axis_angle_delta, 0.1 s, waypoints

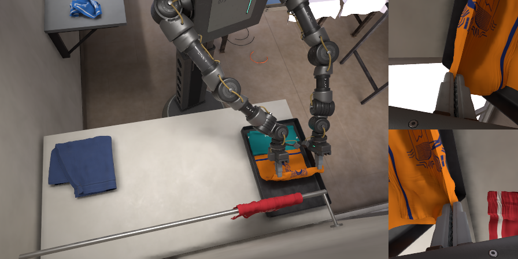R 752 -13 949, 77 -21 -61, 58 -16 80, 2. L 808 185 949, 77 -22 -60, -58 16 -80, 2. Base. Camera 790 -565 2089, -33 24 -91, 45 89 7

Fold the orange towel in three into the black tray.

right position: -1.5 0.1 -0.5; rotation: -0.39 -0.92 -0.02 0.7; gripper: 0.0
left position: -1.2 0.6 -0.4; gripper: 0.0
base: 0.0 0.0 0.0
